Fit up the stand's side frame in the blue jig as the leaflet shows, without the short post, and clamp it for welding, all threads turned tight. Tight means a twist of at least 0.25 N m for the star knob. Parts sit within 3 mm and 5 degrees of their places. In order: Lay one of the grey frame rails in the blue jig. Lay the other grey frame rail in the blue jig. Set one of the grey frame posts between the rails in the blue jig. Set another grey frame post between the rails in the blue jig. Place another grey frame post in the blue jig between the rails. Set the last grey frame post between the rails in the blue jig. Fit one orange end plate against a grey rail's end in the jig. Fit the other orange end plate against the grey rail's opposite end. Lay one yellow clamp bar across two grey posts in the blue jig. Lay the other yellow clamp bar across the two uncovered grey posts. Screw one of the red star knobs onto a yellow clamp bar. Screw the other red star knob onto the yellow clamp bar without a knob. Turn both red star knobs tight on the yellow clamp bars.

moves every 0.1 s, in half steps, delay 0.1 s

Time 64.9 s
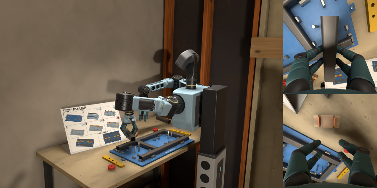C511 R507635709500600500520500598043t518471631i519529631m481529631r481471631e575569744 L483640637500600500406500466025t518520630i519479631m481479631r481520630e482570562

B496497525
Lt500476490m500538478 B498499511
hold
hold
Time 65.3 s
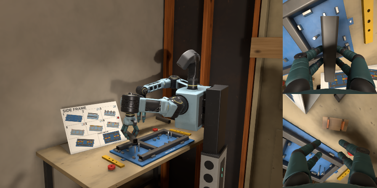C511 R503635702500600500512500599043t518471631i519529631m481529631r481471631e568569742 L485640628500600500409500459025t518520630i519479631m481479631r481520630e490570554

L503496501
hold
hold
R513500520500504500500 L507502483500490500500
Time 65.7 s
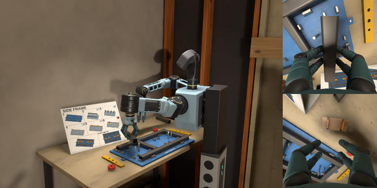C511 R503635702500600500512500599043t518471631i519529631m481529631r481471631e568569742 L485640628500600500409500459025t518520630i519479631m481479631r481520630e490570554

R521504543500510500500 L510510465500480500500
R531506570500516500500 L512520443500468500500
R541506587500520500500 L511528432500462500500
R547508602500522500500 L510530435499460498500
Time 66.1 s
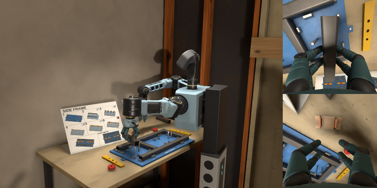C511 R507636710500600500519500598043t518471631i519529631m481529631r481471631e573570745 L486643622500600500415500447025t518520631i519479631m481479631r481520630e493573548

R551508609500524500500 L508530448499462498500
R552510615500524500500 L507522467497470499500
R553510617502526499500e572510527 L506514481498480501500
R553510617502526499500e569508522 L504504491498488501500
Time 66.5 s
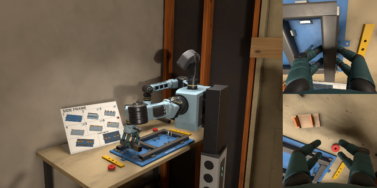C511 R515637730500600499533501594043t518471631i519529631m481529631r481471631e586572753 L487649613501600500429501430025t518520631i519479631m481479631r481520630e500579539

R552510615502526499500e564506517 Le504510498
R552508615500526500500
R552510615502526499500
R552510615502526499500
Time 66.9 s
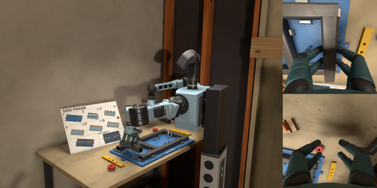C511 R524639751500600499548501588043t518471631i519529631m481529631r481471631e599573756 L487649612501600500431500427025t518520631i519479631m481479631r481520630e501581538

R552510615502526499500
R552510615502526499500
R551508614503526501500
R551508614503524501500
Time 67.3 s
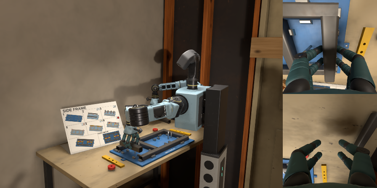C511 R532641769500600499560501580043t518471631i519529631m481529631r481471631e607576757 L487649612501600500431500427025t518520631i519479631m481479631r481520630e501581538

R551508614502524499500e504504500
R549508610502524499500e496502500
R546508605503524501500e489506501
R540506590503520501500e485508501
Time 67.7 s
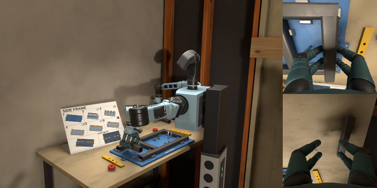C511 R542643792500600499573500569043t518471631i519529631m481529631r481471631e609577757 L487649612500600500431500427025t518520631i519479631m481479631r481520630e501582538

R533504573503516501500e480508502
R523502551502512499500e479504500
R514502533502508499500e483504498
Re487498498
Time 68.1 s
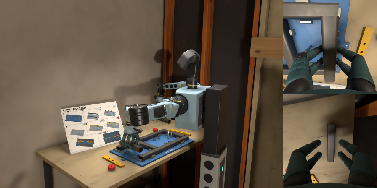C511 R547644804500600499579500562043t518471631i519529631m481529631r481471631e607579757 L487649612500600500431500427025t518520631i519479631m481479631r481520630e501581538

hold
hold
hold
R502498499
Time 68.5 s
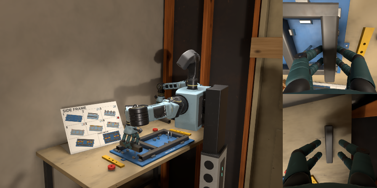C511 R548644806500600500580500560043t518471631i519529631m481529631r481471631e606578757 L487649612501600500431500427025t518520631i519479631m481479631r481520630e501581538

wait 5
R501498497 L501498497
hold
hold
L502496499t500477491i500538479r500465481
hold
hold
L501498497
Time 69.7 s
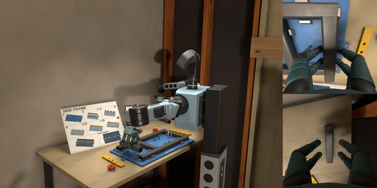C511 R548644806500600500580500560043t518471631i519529631m481529631r481471631e606578757 L487649612501600499431500427025t518520631i519479631m481479631r481520630e501581538

L501504497500502500500
L500508496
L501510497
L501510497
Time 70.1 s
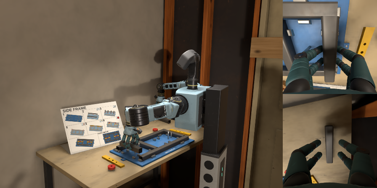C511 R548644806500600500580500560043t518471631i519529631m481529631r481471631e606578757 L487650612501600499431500428025t518520631i519479631m481479631r481520630e501581538

L502510499
L502510499
L502510499
L502510499
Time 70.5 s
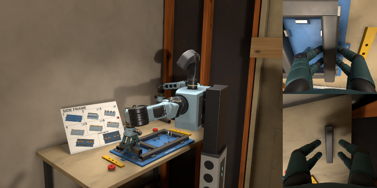C511 R548644806500600500580500560043t518471631i519529631m481529631r481471631e606578757 L487653612501600499431500428025t518520631i519479631m481479631r481520630e500582538

L502510499
L500512500
L499512498
L501512497
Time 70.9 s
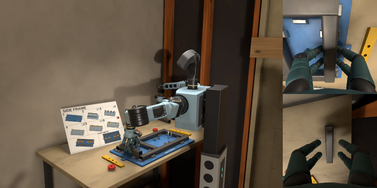C511 R548644806500600500580500560043t518471631i519529631m481529631r481471631e606578757 L487656612501600500431500428025t519521631i519479631m481479631r481520630e500582539

L502512499
L502510499
L502510499
L502510499
